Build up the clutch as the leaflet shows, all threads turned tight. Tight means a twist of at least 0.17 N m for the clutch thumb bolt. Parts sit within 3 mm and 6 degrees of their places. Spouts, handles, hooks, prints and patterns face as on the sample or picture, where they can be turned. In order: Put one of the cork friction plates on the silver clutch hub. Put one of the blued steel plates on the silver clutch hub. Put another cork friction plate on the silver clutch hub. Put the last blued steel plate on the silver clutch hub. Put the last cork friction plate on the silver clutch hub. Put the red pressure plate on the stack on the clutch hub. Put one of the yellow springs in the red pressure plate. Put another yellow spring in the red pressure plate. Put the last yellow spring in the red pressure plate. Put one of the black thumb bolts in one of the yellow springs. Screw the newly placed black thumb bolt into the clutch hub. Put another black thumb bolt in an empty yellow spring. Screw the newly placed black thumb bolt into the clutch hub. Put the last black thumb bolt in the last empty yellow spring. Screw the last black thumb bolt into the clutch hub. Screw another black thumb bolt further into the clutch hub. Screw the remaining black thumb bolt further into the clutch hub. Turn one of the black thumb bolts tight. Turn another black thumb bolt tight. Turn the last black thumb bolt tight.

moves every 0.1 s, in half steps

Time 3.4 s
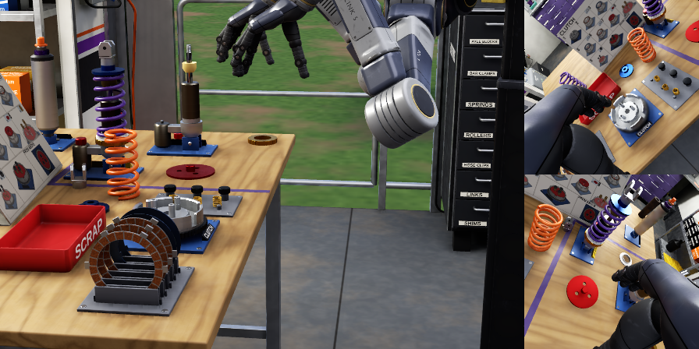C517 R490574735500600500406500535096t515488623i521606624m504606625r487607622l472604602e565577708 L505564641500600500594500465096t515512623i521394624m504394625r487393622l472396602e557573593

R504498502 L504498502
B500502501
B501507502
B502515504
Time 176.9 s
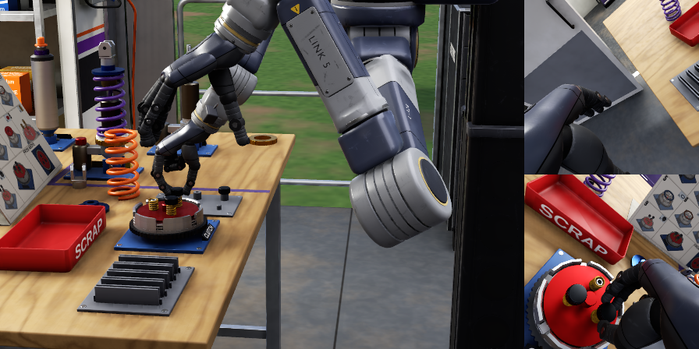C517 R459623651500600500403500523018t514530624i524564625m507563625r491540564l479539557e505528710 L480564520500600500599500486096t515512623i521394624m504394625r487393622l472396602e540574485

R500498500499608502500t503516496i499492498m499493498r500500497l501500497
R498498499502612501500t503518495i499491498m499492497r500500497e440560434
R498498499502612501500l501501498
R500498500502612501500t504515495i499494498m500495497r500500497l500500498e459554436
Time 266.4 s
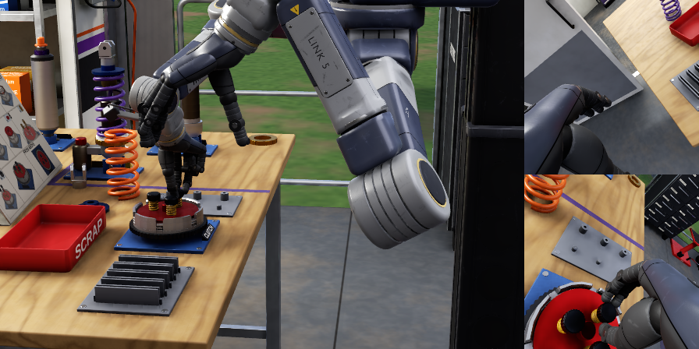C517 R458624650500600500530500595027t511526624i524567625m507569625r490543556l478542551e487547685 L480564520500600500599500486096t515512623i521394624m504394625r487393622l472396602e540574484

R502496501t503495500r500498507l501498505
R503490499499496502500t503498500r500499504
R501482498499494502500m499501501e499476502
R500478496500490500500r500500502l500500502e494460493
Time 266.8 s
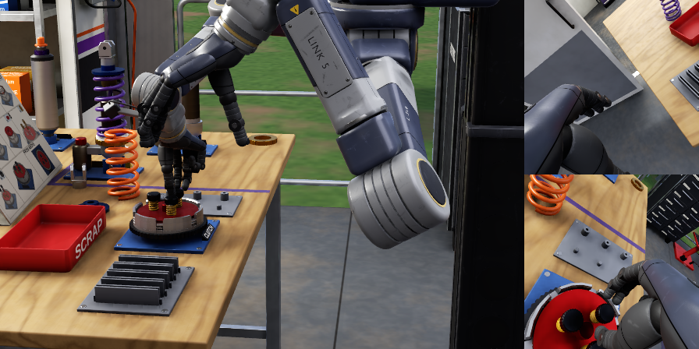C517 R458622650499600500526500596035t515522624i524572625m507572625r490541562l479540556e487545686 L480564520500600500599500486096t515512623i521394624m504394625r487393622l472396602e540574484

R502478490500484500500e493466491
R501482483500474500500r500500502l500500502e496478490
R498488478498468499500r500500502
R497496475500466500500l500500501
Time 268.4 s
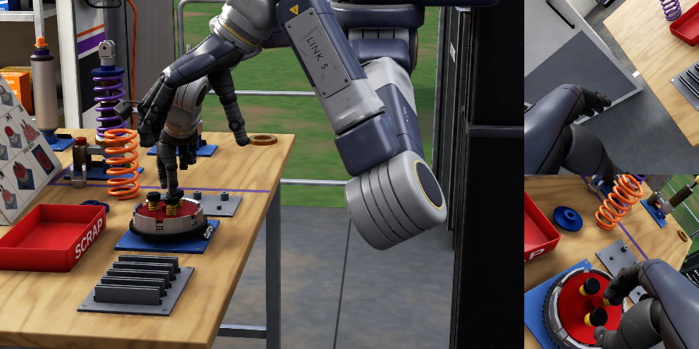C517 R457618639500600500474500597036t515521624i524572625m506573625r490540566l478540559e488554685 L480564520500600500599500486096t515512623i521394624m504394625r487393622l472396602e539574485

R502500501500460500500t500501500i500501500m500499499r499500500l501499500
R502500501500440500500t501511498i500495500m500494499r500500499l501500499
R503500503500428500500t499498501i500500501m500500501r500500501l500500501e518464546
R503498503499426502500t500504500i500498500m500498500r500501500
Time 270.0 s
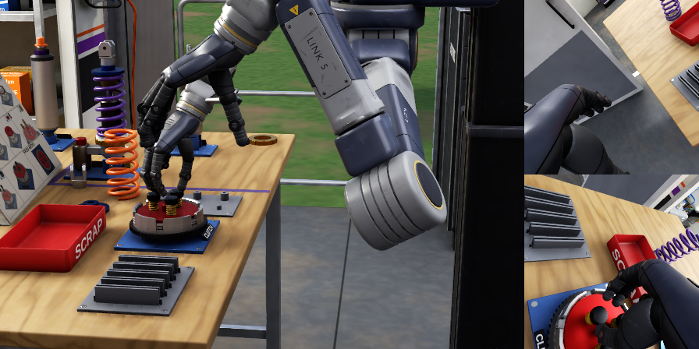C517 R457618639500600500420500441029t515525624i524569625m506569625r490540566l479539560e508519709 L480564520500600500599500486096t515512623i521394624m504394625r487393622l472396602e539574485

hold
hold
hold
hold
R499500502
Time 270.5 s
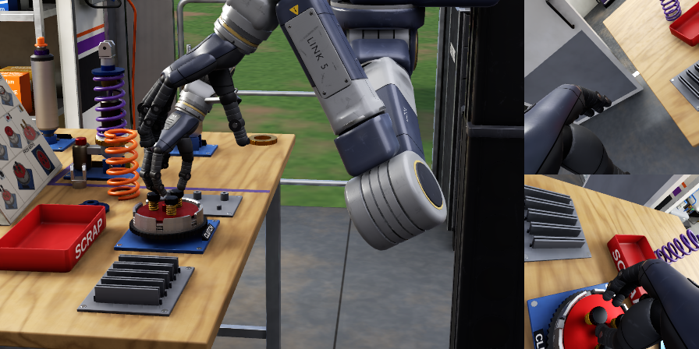C517 R457618639500600500420500440029t515525624i524569625m506569625r490540566l479539560e508518709 L480564520500600500599500486096t515512623i521394624m504394625r487393622l472396602e539574485

R497500501501498503500e500510504
R495500502504496502500e504524512
R495500502506492502500e506534518
R494500504506490500500e509542521
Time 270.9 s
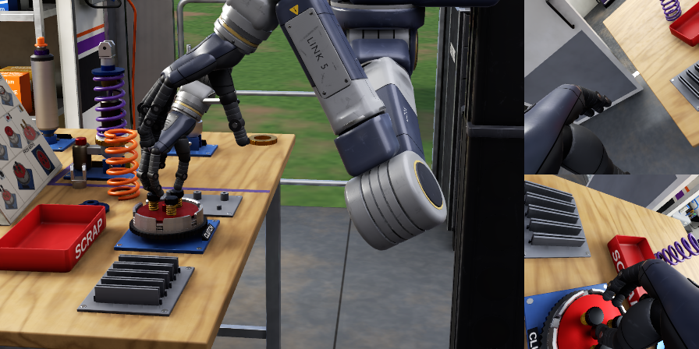C517 R455618640499600503423501437029t515525624i524569625m506569625r490540566l479539560e508522711 L480564520500600500599500486096t515512623i521394624m504394625r487393622l472396602e539574485

R497500503506488500500e511550522
R499500502505484498500e514556523
R501496503503482497500e517556522
R506492502502480496500e521558522
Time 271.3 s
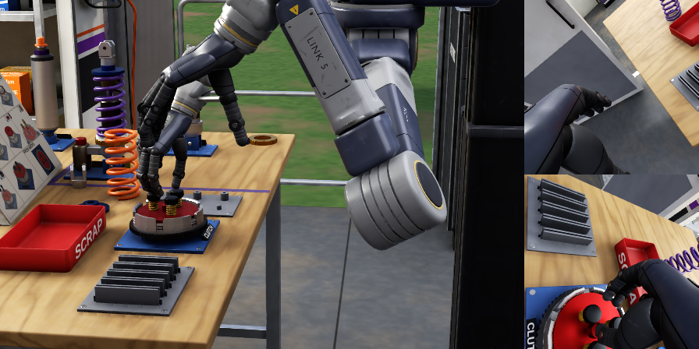C517 R455618640500600507431504428029t515525624i524569625m506569625r490540566l479539560e512534716 L480564520500600500599500486096t515512623i521394624m504394625r487393622l472396602e539574485

R507490499499476497500e519558517
R510490497496476498500e519554512
R509488499494478498500e520552510
R507486499492480499500e518546508
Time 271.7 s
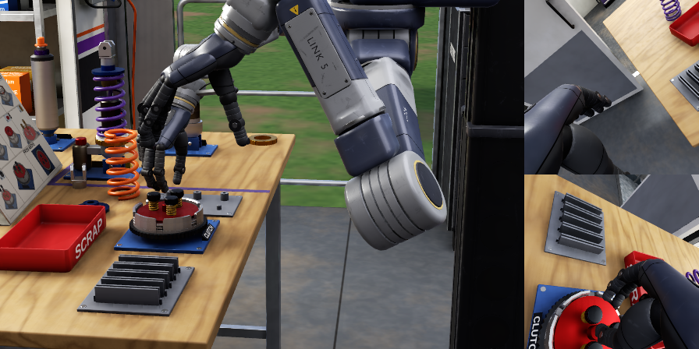C517 R456616640501600503444503417029t515525624i524569625m506569625r490540566l479539560e516546719 L480564520500600500599500486096t515512623i521394624m504394625r487393622l472396602e539574485

R507488499493482501500e512532503
R505490498496488500500e506522500
R504494500497494501500e503512499
hold
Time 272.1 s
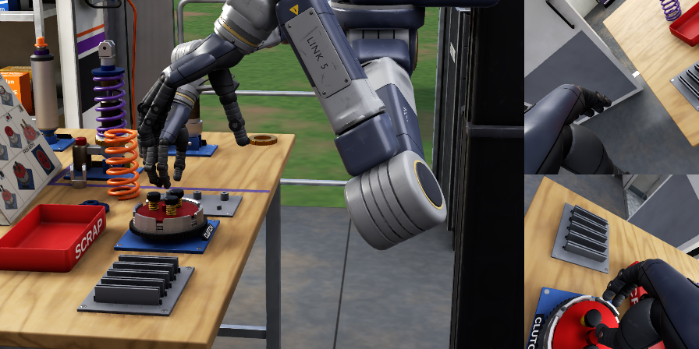C517 R457614639500600500451500413029t515525624i524569625m506569625r490540566l479539560e519551720 L480564520500600500599500486096t515512623i521394624m504394625r487393622l472396602e539574485

R502500501500500500500
hold
hold
R502500501500496500500
R504500502500492500500
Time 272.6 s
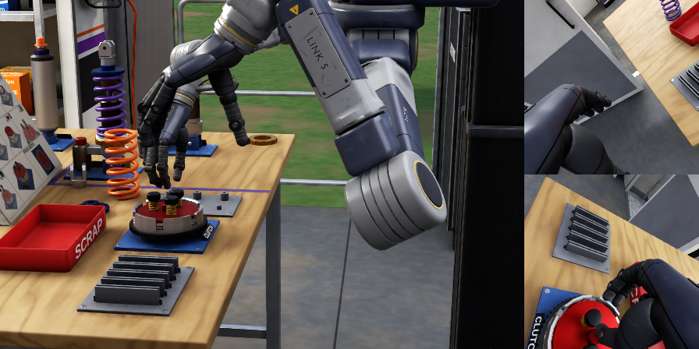C517 R457614639500600500453500412029t515525624i524569625m506569625r490540566l479539560e519551720 L480564520500600500599500486096t515512623i521394624m504394625r487393622l472396602e539574485

R503502499500484500500
R503504499500478500500
R502506501500472500500
R502506501500468500500
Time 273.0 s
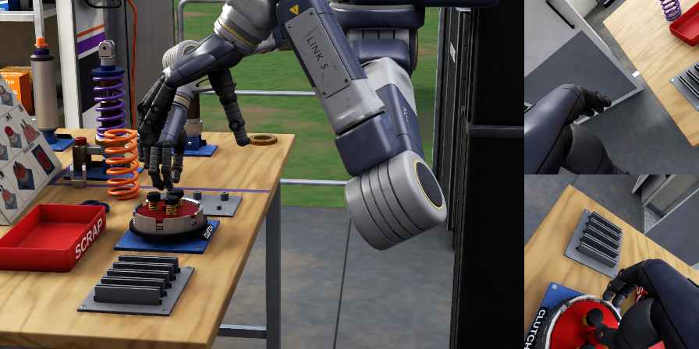C517 R457615639500600500469500405029t515525624i524569625m506569625r490540566l479539560e517555719 L480564520500600500599500486096t515512623i521394624m504394625r487393622l472396602e539574485

R502506501498468499500
R502508501500468500500e484510487
R503508499500468500500e480504485
R502506501500468500500
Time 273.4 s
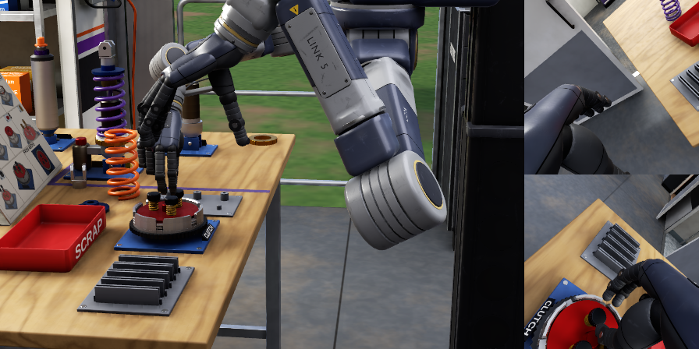C517 R457617639500600500494500400029t515525624i524569625m506569625r490540566l479539560e514557716 L480564520500600500599500486096t515512623i521394624m504394625r487393622l472396602e539574485

R502508501500470500500
R502510501500474500500
R502514501500480500500
R502518501500488500500
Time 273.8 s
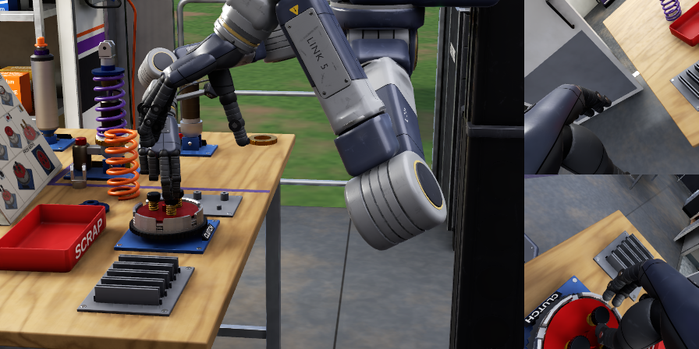C517 R457620639500600500512500401029t515525624i524569625m506569625r490540566l479539560e510560712 L480564520500600500599500486096t515512623i521394624m504394625r487393622l472396602e539574485

R503520503500494500500
R501520503
R502514501
R502508501
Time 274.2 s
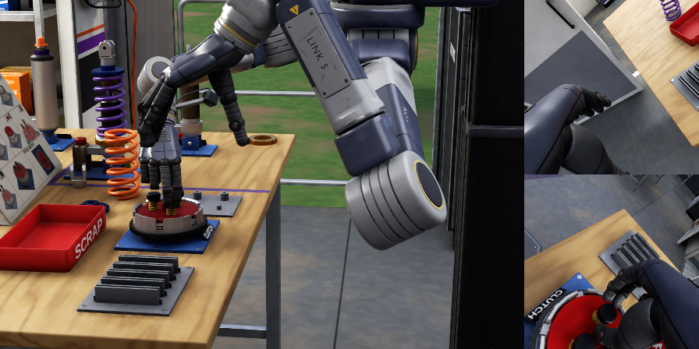C517 R457624639500600500513500401029t515525624i524569625m506569625r490540566l479539560e510562711 L480564520500600500599500486096t515512623i521394624m504394625r487393622l472396602e539574485

hold
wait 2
Rt500504500i500497500m500496500
R501498503500504500500
R502498501500520500500m500495500e513494512
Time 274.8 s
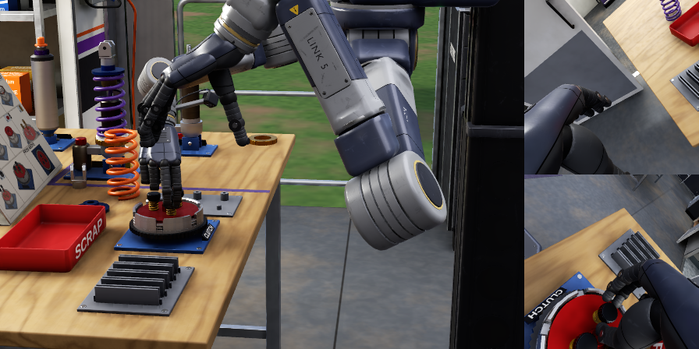C517 R457624639500600500512500401024t515527624i524567625m506567625r490540566l479539560e510563711 L480564520500600500599500486096t515512623i521394624m504394625r487393622l472396602e539574485

R502500501499540502500t500503500i500497500m500496500
R504500502501562503500t500500501i500499500m501500500e538486533
R504500502502578501500t501507499i500498500m500497499r500500499l500500499
R504498502500580500500t502518494i499493498m500492496r500500497l500500497
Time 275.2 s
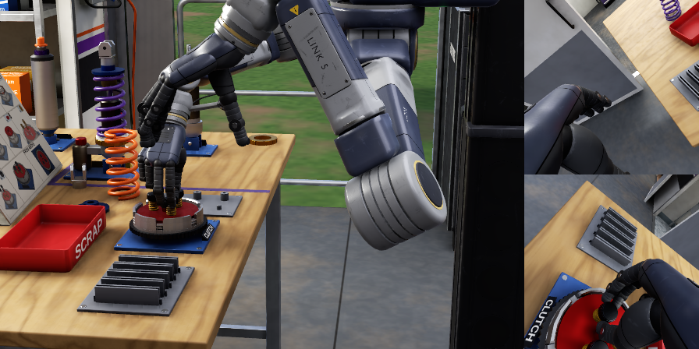C517 R457624639500600501469501405021t515529624i524565625m507565625r490540566l479539560e517559717 L480564520500600500599500486096t515512623i521394624m504394625r487393622l472396602e539575485

R504498502500574500500t503527489i498488496m499486494l501500497e519480517
R503500499498570499500t503523491m499488495r500500497e524526505
R503498497497570501500t503521492i498488496m499487495r500500497l501501498e528564494
R503498499499574502500t503520493i499489497m500488496l501500498
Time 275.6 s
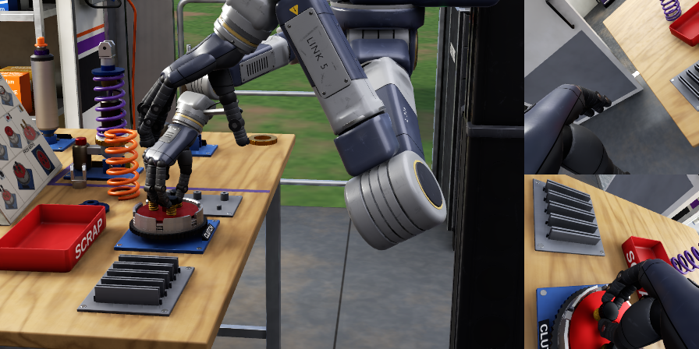C517 R457624639500600500424500435016t514532623i523564624m506563625r490540562l479540556e523563719 L480564520500600500599500486096t515512623i521394624m504394625r487393622l472396602e539574485

R501496498500570500500t502511497i499494499m500493498r500500499l500500499
R500496500502560501500t500501500i500499500m500499500r500500501l500499501
R500498500502534501500t500499500i499502500m500501500r500500502
R500498500500494500500t501498499i500503499m500503499
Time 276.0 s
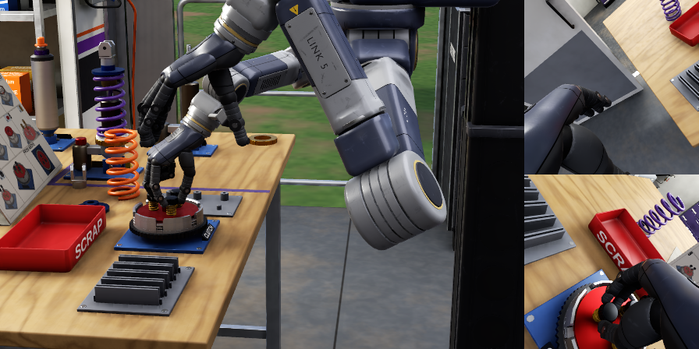C517 R457624639500600500404500470019t513529624i523564625m506564625r490540562l479539556e524574715 L480564520500600500599500486096t515512623i521394624m504394625r487393622l472396602e539574485

R502500501501458498500t501499499i500503499m500503499
R503502503501438498500i500501500
R503500503500430500500
R501498503500428500500
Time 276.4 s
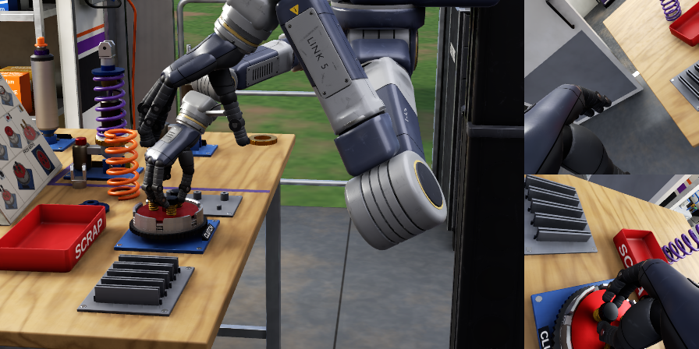C517 R457624639500600501424500434023t514529623i523566624m506567624r490540563l479539556e523563719 L480564520500600500599500486096t515512623i521394624m504394625r487393622l472396602e539574485

R499498502500430500500t500498500m500501500r500500501l500500501
R499498502498430499500i500501500
R502498501498422499500
R503498499498416499500t501499501i500502501m500499501r500501502l500500502
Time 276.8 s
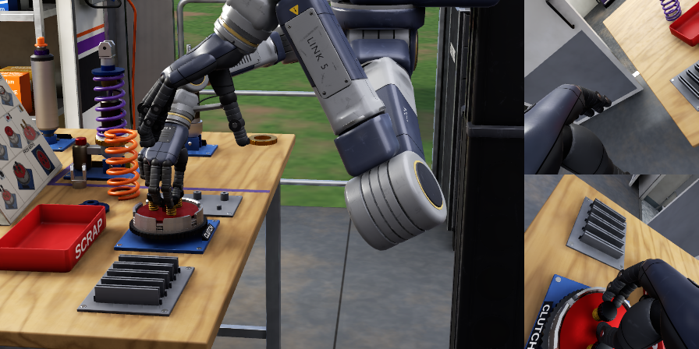C517 R457624640500600501470501405026t514527623i523567625m506568624r491540564l479539557e518562717 L480564520500600500599500486096t515512623i521394624m504394625r487393622l472396602e539574485

R503498497498426499500t501502501i500502501m500497501l500500502
R503500499500446500500m500496501e462500471
R502500501500484500500t500504501
R502498501499522502500t500504499i500496499m500498499
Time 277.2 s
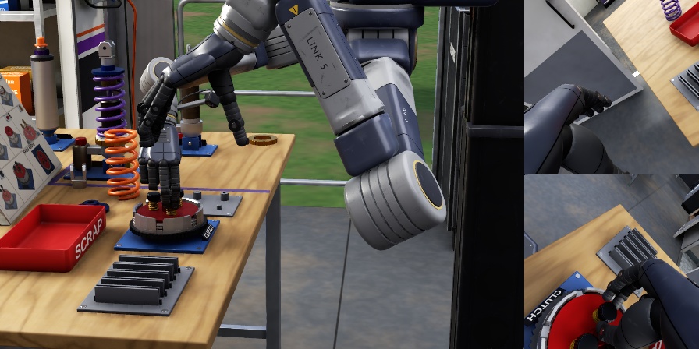C517 R457624639500600500507500400023t515528624i523569626m506564626r491541566l479539559e512563712 L479564520500600500599500486096t515512623i521394624m504394625r487393622l472396602e539574485

R504500502499556502500t501515496i499490498m500493497r499500498l500500498e536496528
R504500502502578501500t502519494i499489497m500491496r499500497l501500497
R504500500500582500500t502512497i500495499m500495498
R504500500500578500500t503512496i500494498m500493497r500500497l501501497e537518515
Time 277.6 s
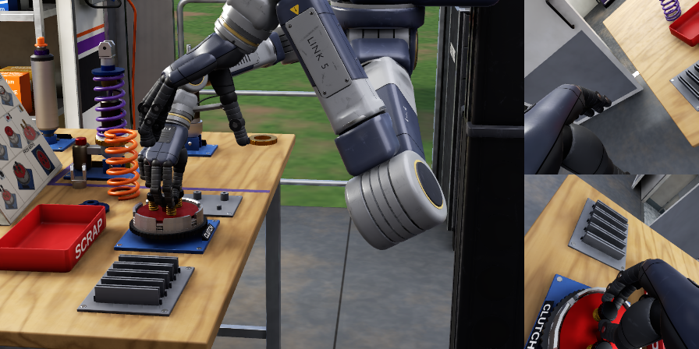C517 R457624640500600500457501409017t514531624i523564625m506563625r490541563l479539557e519561718 L480564520500600500599500486096t515512623i521394624m504394625r487393622l472396602e539575485

R505500498500576500500t503514495r500500497e544566499
R503498497499578502500t504515495i499493498m499492497l500501498e539584484
R503498497501580503500t504518494i498492498m499490496r500500498l500500498
R503496499501572503500t502509498i499496499m500495498r500500499l500500499
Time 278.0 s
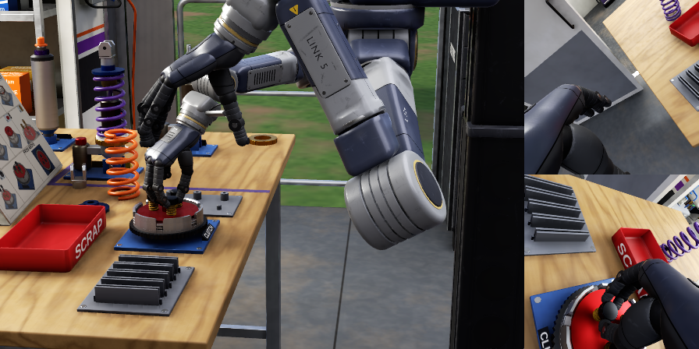C517 R457624640500600500415500448017t513532623i524564625m506563624r490540560l479540554e527575716 L480564521500600500599500486096t515512623i521394624m504394625r487393622l472396602e539574484

R501496498499558502500t500499500i501500500m501500500r500500501l500500501
R501496498499526502500t500498500i501502500m501502500
R503498499500486500500t500497500i500503500m500503500
R502500501503452499500m500503500
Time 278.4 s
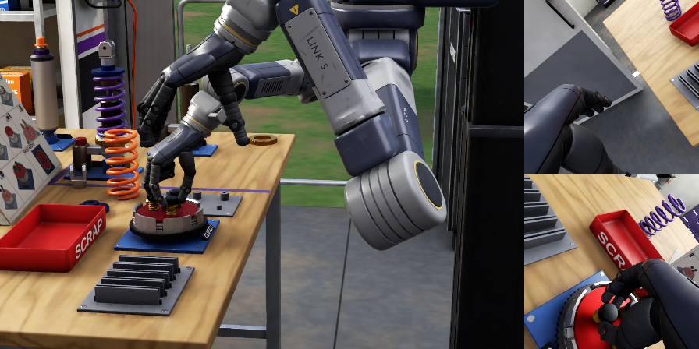C517 R457624639500600500406500465022t513529624i524565625m507565625r490540561l478540555e528580713 L480564520500600500599500486096t515512623i521394624m504394625r487393622l472396602e539574484

R501502503503430499500i500501500
R501500503500422500500i500499500
R501498503498422499500t501498500i500501500m500501500r500500502l500500501
R499498502498422499500m500501500l501499503
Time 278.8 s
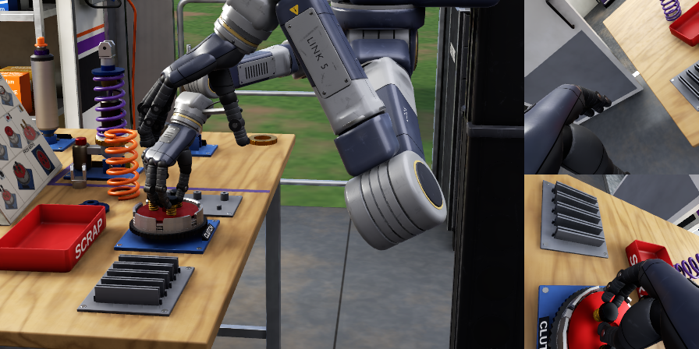C517 R457625639500600501439501421024t513527624i524566625m507567625r490540562l478540555e524568718 L480564520500600500599500486096t515512623i521394624m504394625r487393622l472396602e539574484

R500498500498418499500t502498501i500502501r500500502
R503498499498412499500r500500503l501499503
R503498499497420501500t501504501i500497501m500496501r500500503l500500502
R503498499497438501500t500506500i500494500m500495500
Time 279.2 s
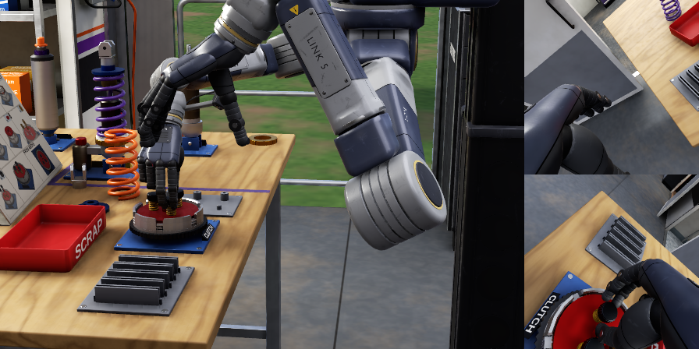C517 R457624639500600500496500400026t515526625i524568626m507567625r490540565l479539559e515569712 L480564520500600500599500486096t515512623i521394624m504394625r487393622l472396602e539574484

R502498501500464500500i500494500m500490500e471492482
R502498501500486500500t500501500i500493500m500494500
Rt501507498i499496499m500498499
R503500503502502501500t502519494i498492497m499494496r500500497l500500498
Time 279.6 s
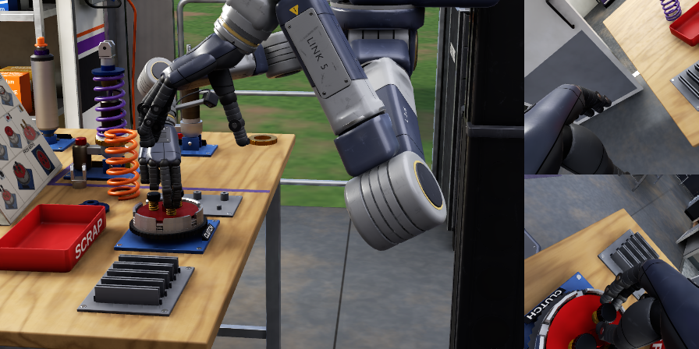C517 R457624639500600499513499401019t515528625i524562626m507562626r490540566l478539559e512568710 L480564520500600500599500486096t515512623i521394624m504394625r487393622l472396602e539574485

R503500503502514501500t503525491i498490496m499491495l501500497
R502498501500532500500i498489496r500500497
R502498501500556500500t503523492i498488496m500489495r500500497l501501497e539502527
R504500502499578502500t503523492i498487496r500500497
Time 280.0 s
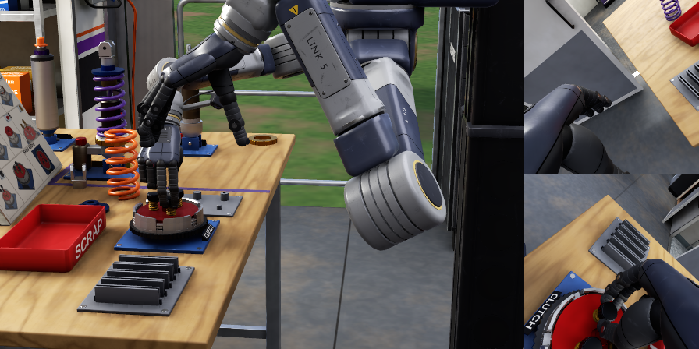C517 R457624639500600500488500401017t515531624i524563626m506563625r490540563l479539556e516568713 L480564520500600500599500486096t515512623i521394624m504394625r487393622l472396602e539574485

R504500502499586502500t503524491l500500498
R504500500500584500500t503527490i497486495m499487495r500500497l500500498e548536509
R504500500500584500500t504530488i497484494m499485494l500500498e543564490
R503500499500584500500m499485493r500501497l500501498
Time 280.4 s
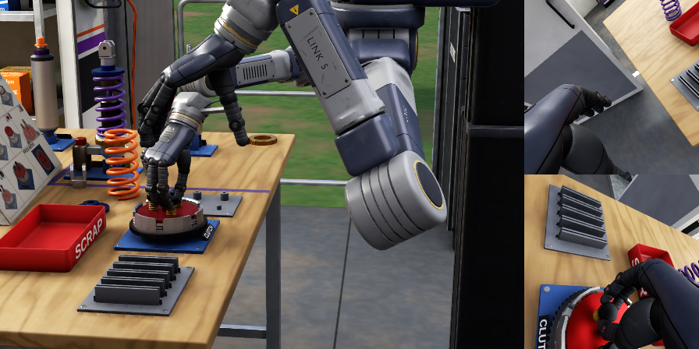C517 R457624639500600500431500427016t514531624i524562626m506563625r490540559l479540554e527575716 L480564520500600500599500486096t515512623i521394624m504394625r487393622l472396602e539575485

R503498499502584501500l500501498
R503498499502572501500r500501498
R503498499499554502500t504524491i497488496m500488495
R503498499500528500500t502510497i499495498m500496498r499500500
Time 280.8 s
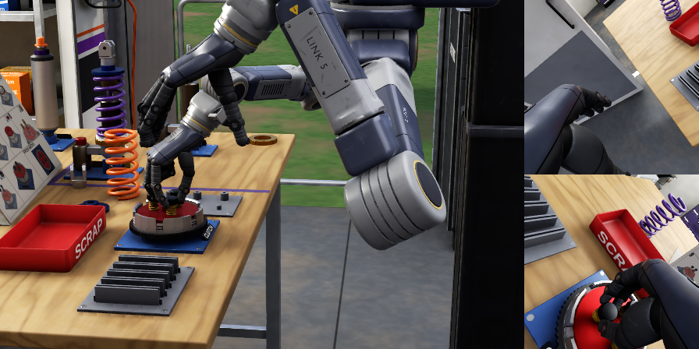C517 R457624639500600499404499472016t513531624i525562625m506562625r490541557l478541552e529585710 L480564520500600500599500486096t515512623i521394624m504394625r487393622l472396602e539574484

Rt500499500i500501500m500501500r500500501l500500501
Rt500498500i500502500m500502500
R502498501502496501500t501497500i500503500m500503500
R502498501502480501500t501497500i500504500m500504500
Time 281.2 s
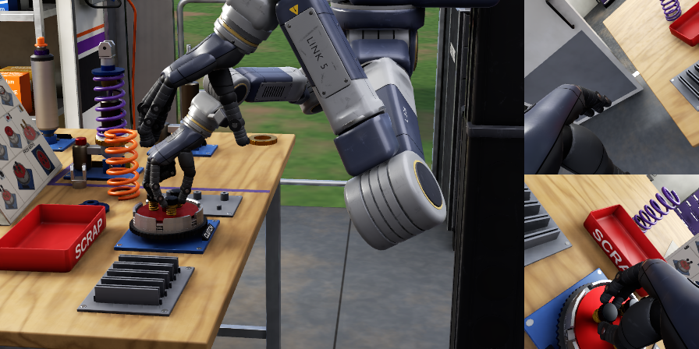C517 R457624639500600500403500474021t513528624i525564625m506565625r490541558l478541552e529586709 L480564520500600500599500486096t515512623i521394624m504394625r487393622l472396602e539574484

R502500501500460500500t501496500i499505500m500505500r500499503l500500502
R501502503501440498500t501497500m500503500r500499504
R503500503501424498500m500501500l501498503
R501500503498416499500l501498503
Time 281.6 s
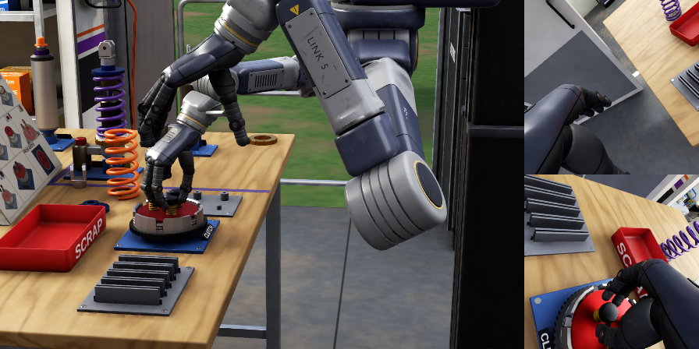C517 R457624639501600501423501436029t514525624i524569625m506569625r490540561l478540555e527577715 L480564520500600500599500486096t515512623i521394624m504394625r487393622l472396602e539574484

R499498502497416501500i499500500r500500502l500500503
R499496502497422501500t500507500i499493500m500493500r500500504l500500504
R503498499498434499500t501506500i500495500m500496500
R503498499500452500500t501511498i499494499m500495498r500500501l501500501
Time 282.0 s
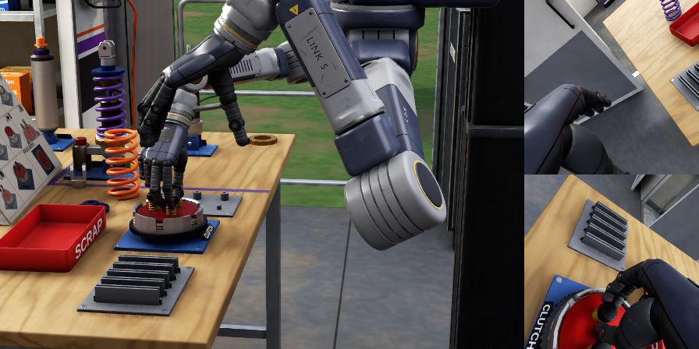C517 R457624639500600500470500405021t515529624i524565626m506565626r490540565l478539559e521572715 L480564520500600500599500486096t515512623i521394624m504394625r487393622l472396602e539574484

Rt500499500i500499500m500495500r500500501l500500501
Rm500498500
Rt500510497i499493498m500496498r499500500l500500499
R502500501500510500500t502523492i498488496m500492495r500500497l501500497
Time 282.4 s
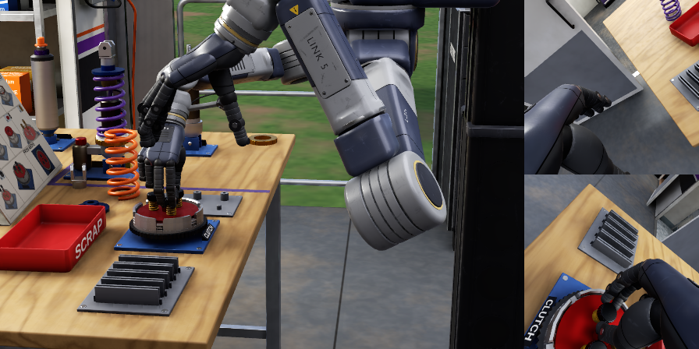C517 R457624639500600500479500402020t515528624i524564626m506563625r490540566l478539560e519572714 L480564520500600500599500486096t515512623i521394624m504394625r487393622l472396602e539574484

R504500502500530500500t502522493m499491496
R504500502500554500500r500500497l501500497
R504500500500574500500r500500497e542532504
R504500500500586500500l500500498e548568483
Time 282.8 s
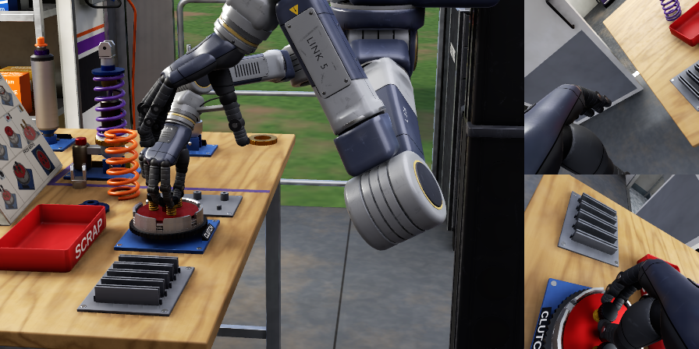C517 R457624639500600500445501417017t514531624i523563625m505563625r490540562l479540556e526575715 L480564520500600500599500486096t515512623i521394624m504394625r487393622l472396602e539574484

R503500499500592500500t504522492i498487496m500489496r500500497l500500498
R503500499501588503500t505525490i498486495m500488495l500500498
R502498501501572503500t505528489i498485495m500487494r500501497l500501498
R500498500500552500500l500501498
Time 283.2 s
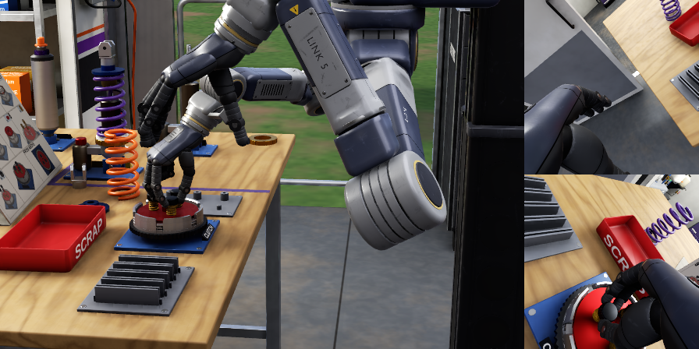C517 R457624639500600500406500465016t514531624i524563625m505562625r490540559l479540554e531588709 L480564520500600500599500486096t515512623i521394624m504394625r487393622l472396602e539574484

R500498500500526500500i498484494l500501498
Rr499501498
hold
R503498499500500500500
Rm500489495r500502499l500501499
Rt505527489i497486495
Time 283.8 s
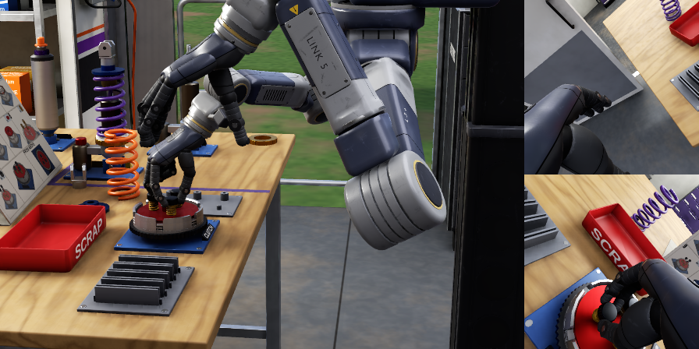C517 R457624639500600500403500476016t514531624i525562625m505561624r490543556l478542551e531590706 L480564520500600500599500486096t515512623i521394624m504394625r487393622l472396602e539574484

Rt503516495i498492498m500494498r500501500
Rt500503500i500499500m500499500r500499500l500499501
Rt500499500i500501500m500501500
R503500499500498500500t500498500i500502500m500502500r500499500
Rt500497499i500503499m500503499
R502500501500498500500t500494500i500506500m500506500r500499502l501500501
